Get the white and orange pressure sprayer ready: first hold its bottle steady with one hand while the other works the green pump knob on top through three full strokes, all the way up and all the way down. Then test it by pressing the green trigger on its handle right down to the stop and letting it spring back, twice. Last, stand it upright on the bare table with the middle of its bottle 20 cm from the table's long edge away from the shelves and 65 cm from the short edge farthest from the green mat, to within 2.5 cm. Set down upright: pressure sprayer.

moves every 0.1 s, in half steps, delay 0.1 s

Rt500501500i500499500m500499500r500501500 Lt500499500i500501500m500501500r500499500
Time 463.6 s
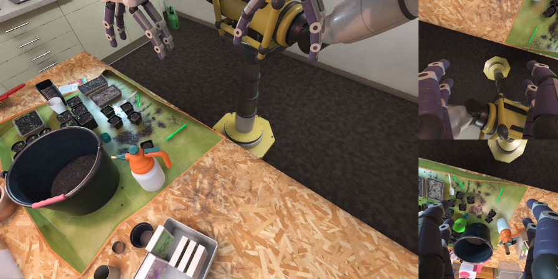C554 R427609444500600500590500457202t529383735i529616735m471616735r471384735e417547559 L547590407500600500409500542202t529617735i529383734m471383734r471617734e661535405

R499500494498500502500t500512500i500488500m500488500r500512500 L490504495498500504500t500488500i500512500m500512500r500488500
R498500482496498504500 L477508486495502510500t500493502i500510503m500510503r500490503
R495500467493496507500t500510499i500489499m500489499r500511499 L459516474490504519500t500497500i500503500m500503500r500497500
R493502453489494511500t500506499i500490499m500490499r500510499 L444526462485506527500t500500499i500502499m500502499r500498499
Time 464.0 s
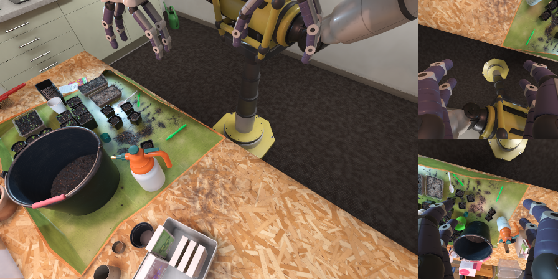C554 R426609442499600498591500458184t529395735i529605735m471605735r471395735e417547559 L543591405496600497410497543191t529609736i529392736m471392736r471608736e661535405

R494504447484494514500t500505500i500489500m500489500r500511500 L436532455481508532500i500501498m500501498r500499498
R492504447482494514500t500506500i500488500m500488500r500512500e510490499 L435536453480510534500t500497499i500503499m500503499r500498499
R493504451482494514500t500508500i500488500m500488500r500512500 L439538453480510536500t500495502i500508502m500508502r500492502
R493504453480494514500t500508500i500488500m500488500r500512500 L443542452478510536500t500486503i500521504m500521504r500479504
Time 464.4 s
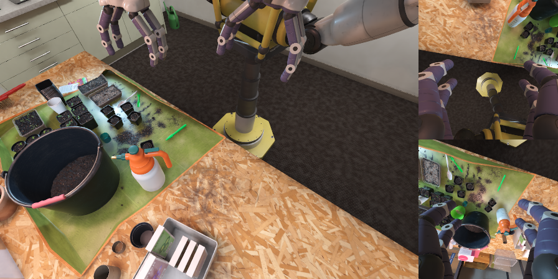C554 R424610430490599488592505462163t529403734i529591735m471591735r471409735e419547556 L529598395476596486414485550187t529607734i529395735m471395735r471606735e664540400

R495508455480496514500t500508500i500488500m500488500r500512500 L448544454478510536500t500496501i500506501m500506501r500494501
R492508459480496514500t500508500i500488500m500488500r500512500 L450548457478510536500t500503498i500492498m500492498r500507498
R494510459481496512500t500509500i500488500m500488500r500512500 L454552455478510536500e541590454
R494510459479496512500t500510500i500488500m500488500r500512500 L457558453478512534500t500504499e540602448
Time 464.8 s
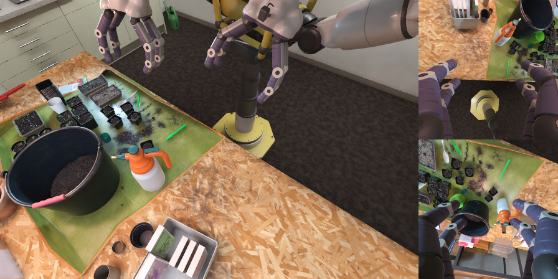C554 R422611420480595475593510464134t529415734i529574734m471574734r471426734e420546556 L515609384451583474424474559181t529604735i529397735m471397735r471602735e672556391

R494514459479498512500t500510500i500488500m500488500r500512500 L459562453476512534500e538612448
R496514461479498512500t500510500i500488500m500488500r500512500 L462566456477512532500e536622447
R498514464481498510500t500510500i500488500m500488500r500512500 L466570458477512532500
R498516462479498510500t500510500i500488500m500488500r500512500e499494512 L468576458477514532500
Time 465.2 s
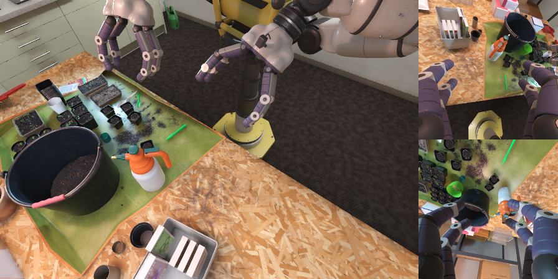C554 R421614411473589462592513464106t529428734i529560734m471560734r471440734e419546557 L506621373432566467436469570185t529605735i529395735m471395735r471605735e679579380

R498518464481498510500t500512500i500495500m500495500r500505500 L470576461477514528500e525664454
R499516470483500508500t500512500i500496500m500496500r500504500 L475566467481510524500e517650468
R499512474485500506500t500512500i500498500m500498500r500502500 L477560473484510520500e511656475
R501514474485500505500t500502500i500495500m500495500r500506500 L478562478484510518500
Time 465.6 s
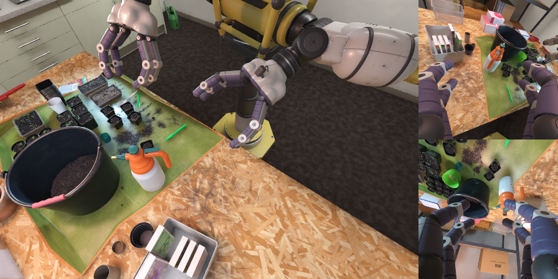C554 R420617404468583454592514462087t529441734i529554734m471554734r471446734e420545558 L501633367420550466447469579185t529605735i529395735m471395735r471605735e682603374

R501516470485500505500t500508499i500483497m500483497r500517497e498502500 L479568474484510516500e501676492
R503518470485500505500t500503499i500496499m500496499r500504499e500500496 L479568474484508516500e501668508
R504518466483500504500t500512499i500489498m500489498r500510498e505502490 L475576471484510518500e506662523
R507522456481502506500t500500501i500509502m500509502r500490502 L467592468482514518500e507654533
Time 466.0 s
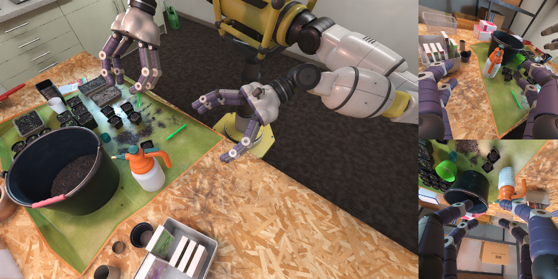C554 R420620397465576446591514461070t529448734i529543733m471543733r471457733e420545557 L495646362413537468457474586185t529605735i529395735m471395735r471605735e683637372

R508526447481504506500 L461604466480516518500e502628534
R508524443479504504500 L455602471480518516500e495604528
R508522447482502502500i500504500m500504500 L452600479485518512500e482588518
R508520447482502502500r500499500 L448598482485516510500e467588513
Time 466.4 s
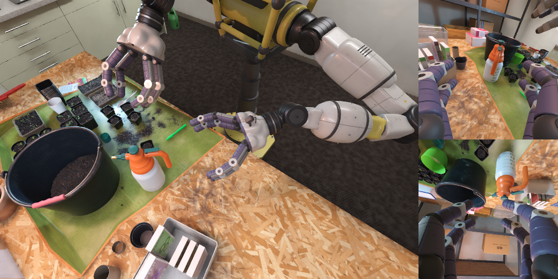C554 R422625386461568438589511456077t529449735i529551735m471551735r471449735e424546551 L486665355406522475471483594186t529605735i529394735m471394735r471605735e683662378

R510518443484504502500 L441596484485516506500e453584505
R512518441484504500500 L435592487488516503500e442576498
R514516443486504501500 L429582490490516501500e435558489
R510514443486504499500 L422580494490516499500e428542480
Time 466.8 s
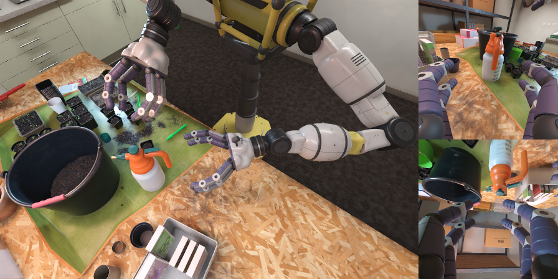C554 R424628374459561433588507453078t529448735i529552734m471552734r471448735e428550543 L473684353402516485484492598186t529605735i529394735m471394735r471605735e674678379

R512512443486502499500 L422574494490514495500e424536478
R511512449488502499500 L428564496493512493500e425536484
R508508461488502499500 L438548501495510493500e435530487
R507504469490502499500 L451534503496506496500
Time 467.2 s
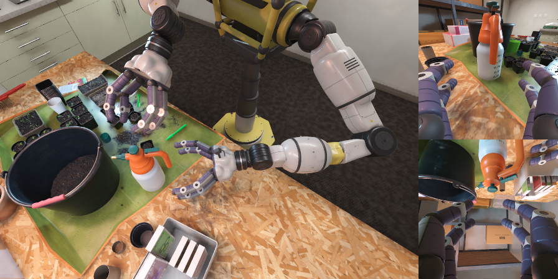C554 R427631363458557430586502450078t529448735i529552734m471552734r471448735e432555534 L457699353402517494494499600186t529605735i529394735m471394735r471605735e659686374

R504504482 L472520501498504496500
R503500492 L488508501
hold
hold
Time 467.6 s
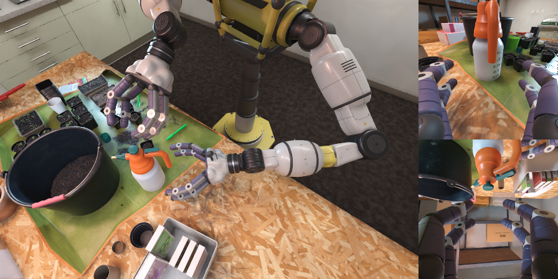C554 R427631359457555428586500449078t529448735i529552734m471552734r471448735e434558530 L452702353402519497497500600186t529605735i529394735m471394735r471605735e652687372

R498500500 L498500498t500498500i500501500m500501500r500499500
R498502498 L482504498t500487500i500512500m500512500r500488500
R496506496 L464508496
R493512489 L442512496i500511500m500511500r500488500
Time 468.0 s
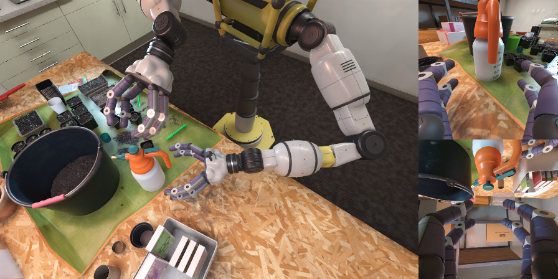C554 R427631359457555428586500449078t529448735i529552734m471552734r471448735e434558530 L450703353402519497497500600171t529597735i529401735m471401735r471598735e650688372

R491514487 L428514494t500496500i500512500m500512500r500488500
R493514487 L422516498t500497500i500512500m500512500r500488500
R493514487 L422516496t500495500i500512500m500512500r500488500
R492514485 L432514495t500493500i500512500m500512500r500488500
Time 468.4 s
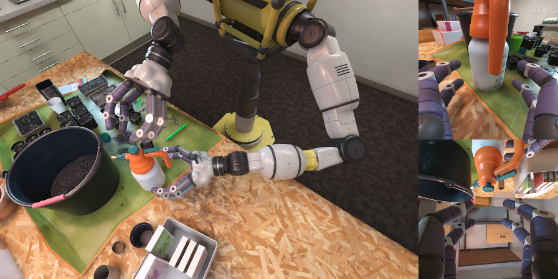C554 R425635356457555428586500449078t529448735i529552734m471552734r471448735e434561528 L433706352402519498498500600147t529589735i529417735m471417735r471582735e632697372

R492516485 L442510496t500491500i500512500m500512500r500488500
R493514487 L458508498t500491500i500512500m500512500r500488500
R493514487 L470508499t500491500i500512500m500512500r500488500
R491514487 L486504499t500491500i500512500m500512500r500488500
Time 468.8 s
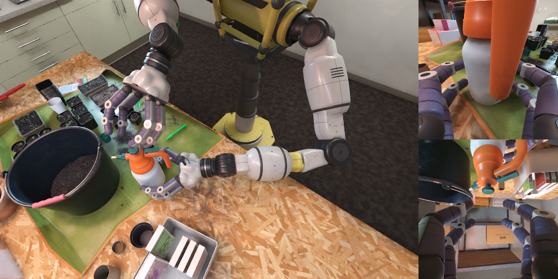C554 R424637353457555428586500449078t529448735i529552734m471552734r471448735e434564526 L424708351402519497497500600124t529579735i529430735m471430735r471569735e623700373

R493516487 Lt500490500i500512500m500501500r500501500
R493512487 Lt500490500i500499500m500499500
R493512489 Lt500489500i500498500r500502500
R495510491 Lt500488500
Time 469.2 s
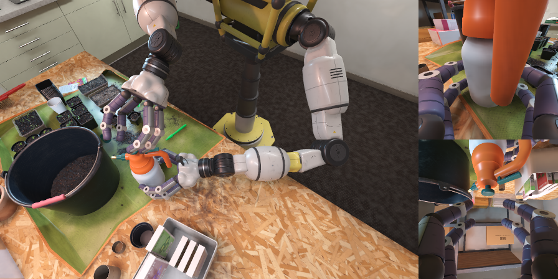C554 R422640350457555428586500449078t529448735i529552734m471552734r471448735e434567523 L423708351402519497497500600106t529567735i529436735m471433735r471569735e621702374

R497508494 Lt500497500i500509500m500507500r500493500
Lt500490498i500525497m500523498r500479498
Lt500481496i500538493m500537494r500466495
Lt500475496i500539492m500539493r500463494
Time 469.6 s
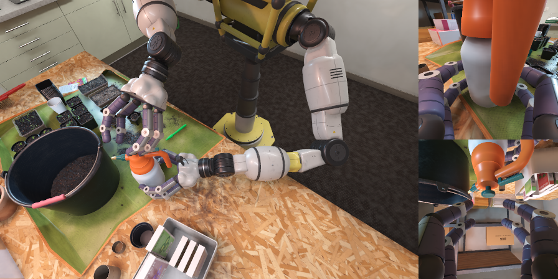C554 R422642349457555428586500449078t529448735i529552734m471552734r471448735e434569522 L423708351402519497497500600101t530565735i529438735m471435735r471567734e621702374

Lm500537493
Lt500476496
hold
R500504500t500506500i500494500m500494500r500506500
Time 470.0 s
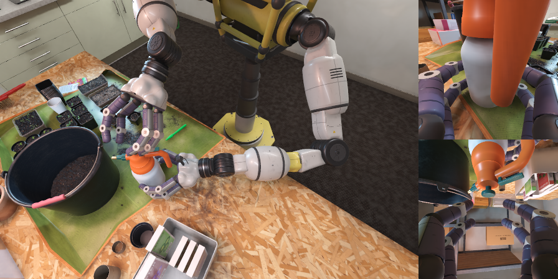C554 R422642349457555428586500449078t529448735i529552734m471552734r471448735e434569522 L423708351402519497497500600100t530564734i529439734m471436734r471566734e621702374

R502518502t500512500i500488500m500488500r500512500e502500498
R502534502t500512500i500488500m500488500r500512500e500506496
R502534502t500512500i500488500m500488500r500512500e498510496
R502526500t500512500i500488500m500488500r500512500e500508496
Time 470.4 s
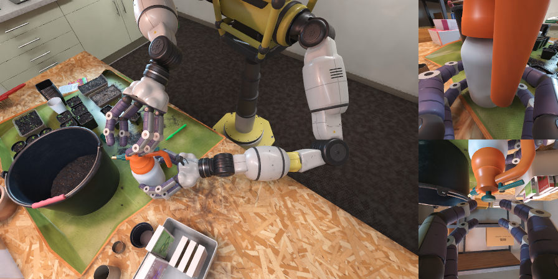C554 R422646350457555428586500449055t529460735i529541734m471541734r471459735e434569522 L423708351402519497497500600100t530564734i529439734m471436734r471566734e621702374

Rt500512500i500488500m500488500r500512500
R500502500t500512500i500488500m500488500r500513500
Rt500500499i500488500m500488500r500512500
Rt500505498i500493498m500495498r500505498
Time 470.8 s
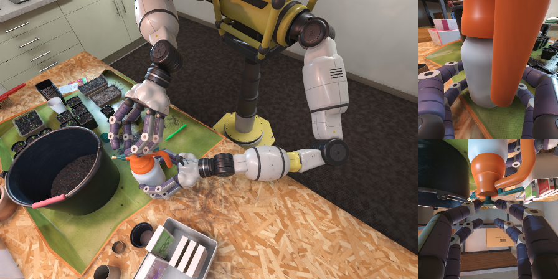C554 R422648350457554428586500449033t529471736i529530736m471525735r471476735e434570521 L423708351402519497497500600100t530564734i529439734m471436734r471566734e621702374

Rt500514494i500480492m500486493r500514493
Rt500525490i500470485m500476487r500524487
Rt500525490i500466485m500476489r500524488
Rt500526490i500464484m500483493r500517492
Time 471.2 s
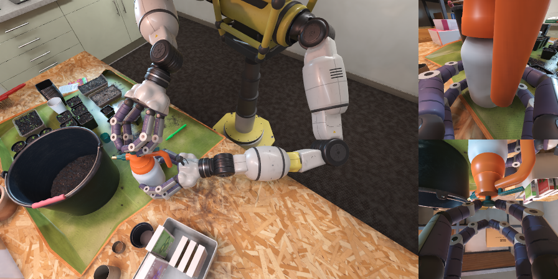C554 R422648350457555428586500449030t529473734i529529734m471510727r471490728e434571521 L423708351402519497497500600100t530564734i529439734m471436734r471566734e621702374

hold
R500496502r500516493
R500478502
R500452500
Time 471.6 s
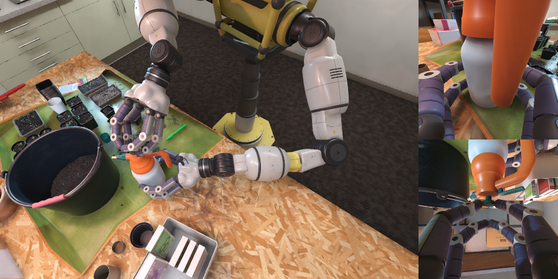C554 R422648350457555428586500449030t529474734i529529734m471510728r471490728e434570521 L423708351402519497497500600100t530564734i529439734m471436734r471566734e621702374

R500420500e506470515
R502402502e510464515
R502410502e509470513
R500430500e507480511
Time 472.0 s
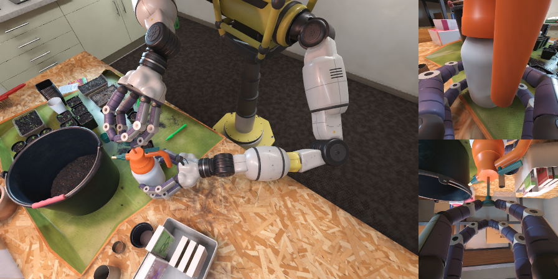C554 R422632350457554428586500449030t530474734i529529734m471510728r471490728e435565524 L423708351402519497497500600100t530564734i529439734m471436734r471566734e621702374

R500460500e506488505
R500478500
R500490500
hold
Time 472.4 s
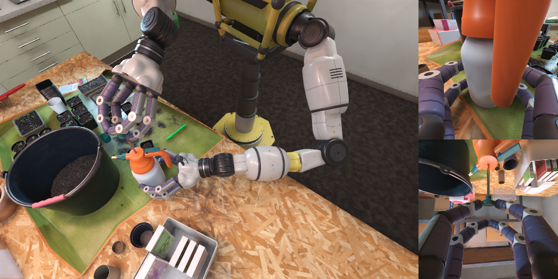C554 R422624350457555428586500449029t530474734i529529734m471510728r471490728e436563525 L423708351402519497497501600100t530564734i529439734m471436734r471566734e621702374

hold
hold
R500524502
R500556502
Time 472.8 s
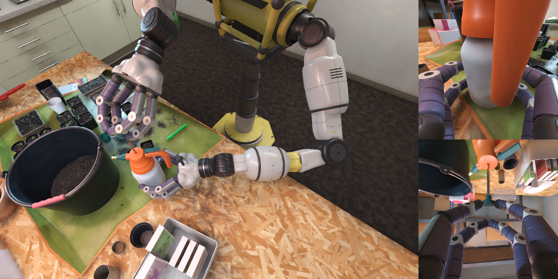C554 R422625350457554428586500449029t529474734i529529734m471510728r471490728e436563525 L423708351402519497497500600100t530564734i529439734m471436734r471566734e621702374

R500586500e493526487
R500594500e495526485
R502590502e495528485
R500578502e495528485
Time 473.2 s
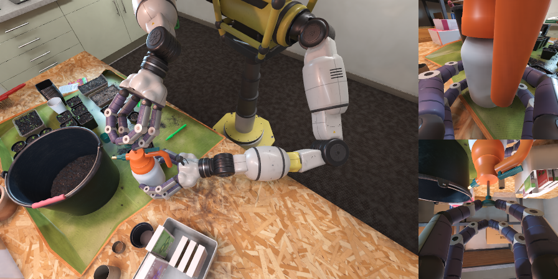C554 R422640350457554428586500449029t529474734i529529734m471510728r471490728e434567523 L423708351402519497497500600100t530564734i529439734m471436734r471566734e621702374

R500562500e495524489
R502538500e497516492
R500518502e498506496
R500518500e500506496
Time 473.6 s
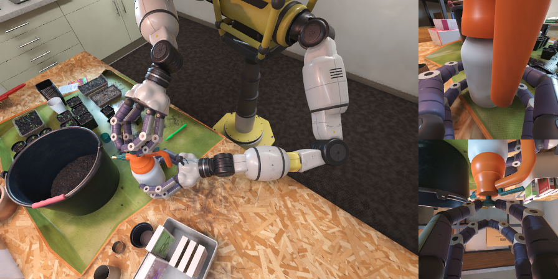C554 R422648350457554427586500449029t529474734i529529734m471510728r471490728e434571522 L423708351402519497497500600100t530564734i529439734m471436734r471566734e621702374

Re500506496
hold
R500512500
R500486500
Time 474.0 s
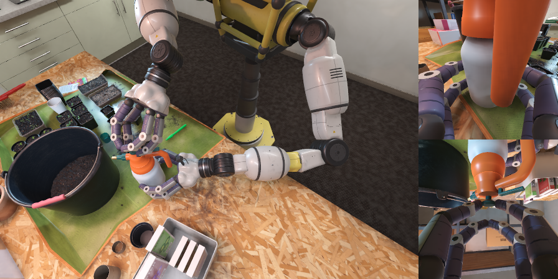C554 R422648350457554428586500449029t529474734i529529734m471510728r471490728e434571521 L423708351402519497497500600100t530564734i529439734m471436734r471566734e621702374

R500452500e507480509
R500414500e510466515
R502396502e510462517
R500408502e509468513
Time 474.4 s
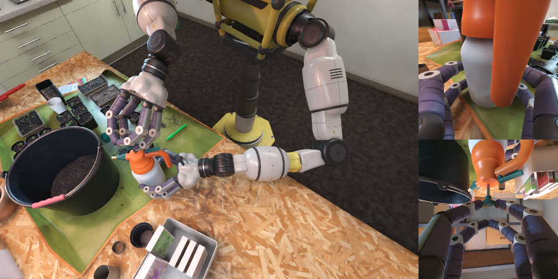C554 R422637350457554428586500449029t530474734i529529734m471510728r471490728e435567523 L423708351402519497497500600100t530564734i529439734m471436734r471566734e621702374

R500432500e507478509
R500458500e506488505
R500478500
R500492500
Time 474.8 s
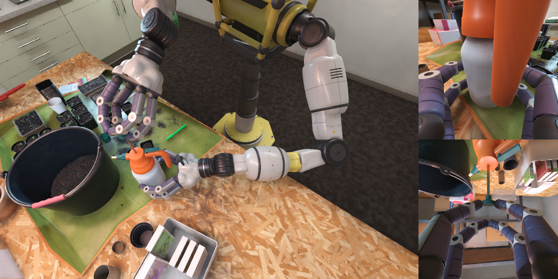C554 R422625350457555428586500449029t530474734i529529734m471510728r471490728e436563525 L423708351402519497497500600100t530564734i529439734m471436734r471566734e621702374

R500500500
R500526500
R502554502
R500584500e493522489
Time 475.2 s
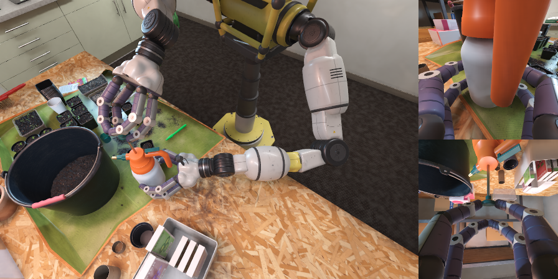C554 R422628350457554428586500449029t529474734i529529734m471510728r471490728e435564525 L423708351402519497497500600100t530564734i529439734m471436734r471566734e621702374

R500596500e494528485
R502592502e494528485
R500578502e493528487
R502560500e497522490
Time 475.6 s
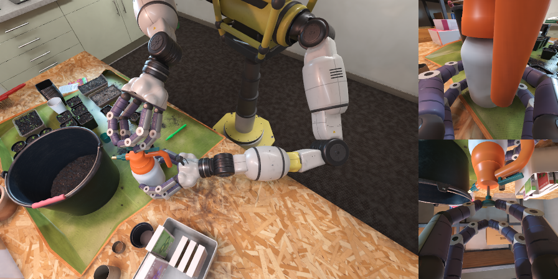C554 R422643350457554428586500449029t529474734i529529734m471510728r471490728e434568523 L423708351402519497497500600100t530564734i529439734m471436734r471566734e621702374

R500542500e499516492
R500524502e498508496
R500520500e498508496
R500520500e500506496
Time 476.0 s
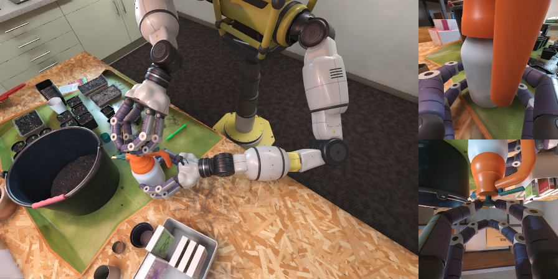C554 R422648350457554427586500449029t529474734i529529734m471510728r471490728e434570522 L423708351402519497497500600100t530564734i529439734m471436734r471566734e621702374

R500514500
R500486500
R500452500
R500414500e508468515
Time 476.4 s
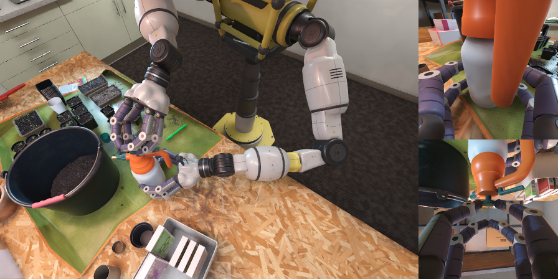C554 R422647350457555428586500449029t529474734i529528734m471510728r471490728e434570522 L423708351402519497497500600100t530564734i529439734m471436734r471566734e621702374

R502398502e512462517
R500408502e511468513
R500430500e507478509
R500460500e504488504
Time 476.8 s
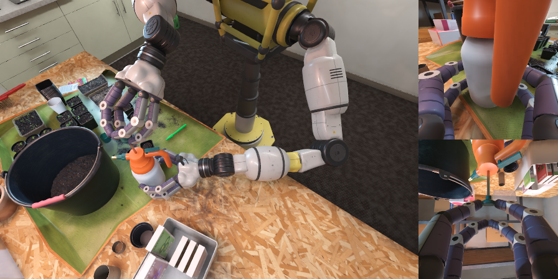C554 R422628350457555428586500449029t530474734i529529734m471510728r471490728e436564525 L423708351402519497497501600100t530564734i529439734m471436734r471566734e621702374

R500478500e504492502
R500492500
R500502500
R502526500
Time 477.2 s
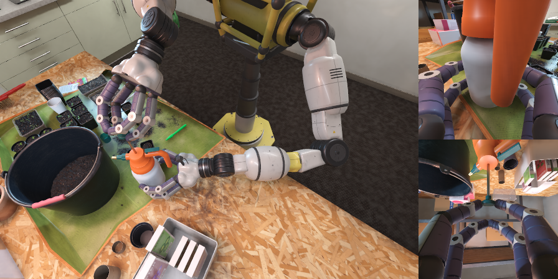C554 R422624350457555428586500449029t530474734i529529734m471510728r471490728e436562525 L423708351402519497497500600100t530564734i529439734m471436734r471566734e621702374

R502554502
R500584500e493524489
R500596500e494528485
R502594502e494530485
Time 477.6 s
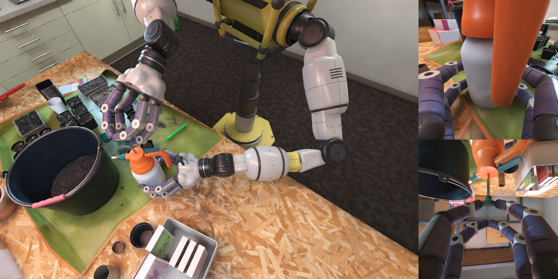C554 R422635350457554428586500449029t529474734i529529734m471510728r471490728e435565524 L423708351402519497497500600100t530564734i529439734m471436734r471566734e621702374

R500582502e494528485
R502564500e495524487
R500542500e497516492
R500526502e498510496
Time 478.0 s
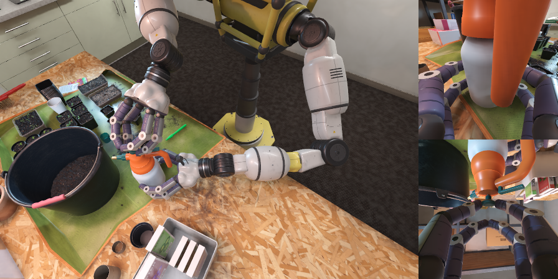C554 R422648350457554427586500449029t529474734i529529734m471510728r471490728e434570521 L423708351402519497497500600100t530564734i529439734m471436734r471566734e621702374

Re500506496
R500520500
hold
hold
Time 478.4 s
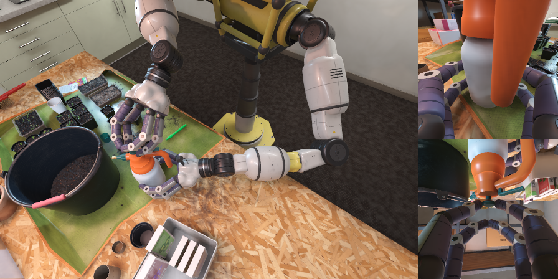C554 R422648350457554427586500449029t529474734i529529734m471510728r471490728e434570521 L423708351402519497496500600100t530564734i529439734m471436734r471566734e621702374

R500510500t500513496i500481494m500492497r500508497
R500502500t501500500i500499500m500499500r500501500
R500502500t500498500i500502500m500502500r500498500
Rt500496500i500504500m500504500r500496500
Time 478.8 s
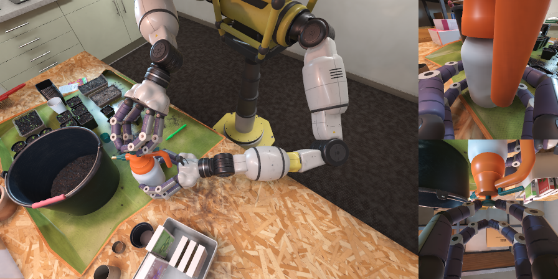C554 R422648350457555428586500449032t529472735i529530735m471511729r471489729e434570521 L423708351402519497497500600100t530564734i529439734m471436734r471566734e621702374

Rt500490500i500510500m500516502r500485502
R500500500t500487500i500512500m500521504r500480504
R504482502t500493500i500507500m500520505r500481505
R509466507t500499500i500500499m500513504r500487504
